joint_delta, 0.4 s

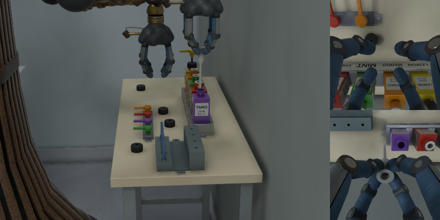R joints 44 29 -71 97 28 -106 -12, 630 -171 297, 0 -1 -100, 71 70 -1, 14, tips 0 -16 178, 16 0 178, 0 17 179, -17 0 178. L joints -56 -3 35 98 1 -95 -24, 497 101 152, 0 1 -100, -71 71 0, 49, tips 0 35 178, 35 1 179, 0 -34 179, -34 0 178. Torso joints 712. Base. Camera 458 -1734 656, 3 94 -34, 100 -4 -1

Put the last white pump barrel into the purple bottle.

R433512516473510516543486t500509495i486500492m500485492r514500492 L500406539532565538468500t500499500i500500500m500500500r501500500 B500500500
